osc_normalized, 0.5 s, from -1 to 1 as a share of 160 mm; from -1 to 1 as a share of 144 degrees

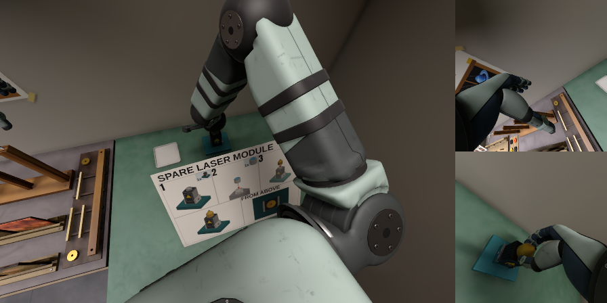R 505 -192 112, -1 1 -100, 85 -52 -1, 22, tips 13 23 104, 21 57 105, 5 57 105, -8 36 48. L 524 213 426, 0 0 -100, -100 0 0, 81, tips 13 10 103, 18 -89 104, 3 -89 105, -11 -90 102. Base. Head -29 60. Camera 113 -31 684, 43 -24 -87, -48 -88 0

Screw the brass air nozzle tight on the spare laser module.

[0.000, -0.002, 0.002, -0.007, -0.001, -0.434, 0.81, -0.009, -0.011, 0.001, 0.000, 0.000, 0.000, 0.000, 0.000, 0.000, 0.000, 0.008, -0.005, 0.001, 0.002, -0.001, 0.000, 0.000, 0.000, -1.00, 0.000, 0.000, 0.000, 0.000, 0.000, 0.000, 0.000, 0.000, 0.000, 0.000, 0.000, 0.000, 0.000, 0.000, 0.000, 0.000, 0.000]
